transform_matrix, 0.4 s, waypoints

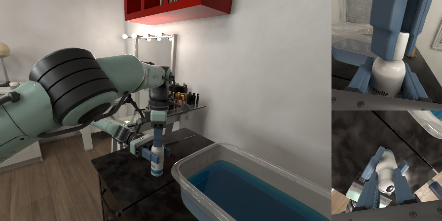R 473 -95 898, 0 0 -100, -62 -78 0, 28. L 477 -116 848, 16 -99 0, -99 -16 0, 48. Camera 152 -503 1196, 61 72 -33, 77 -64 5
right matrix: 0.783 -0.622 0.002 0.473 -0.622 -0.783 0.000 -0.095 0.002 -0.001 -1.000 0.898; gripper: 0.028
left matrix: -0.003 -0.987 0.158 0.477 0.001 -0.158 -0.987 -0.116 1.000 -0.003 0.001 0.848; gripper: 0.048

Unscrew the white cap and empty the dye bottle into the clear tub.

right matrix: 0.975 0.224 0.002 0.473 0.224 -0.975 0.001 -0.095 0.002 0.000 -1.000 0.900; gripper: 0.023
left matrix: 0.000 -0.994 0.113 0.476 0.002 -0.113 -0.994 -0.115 1.000 0.000 0.002 0.848; gripper: 0.043
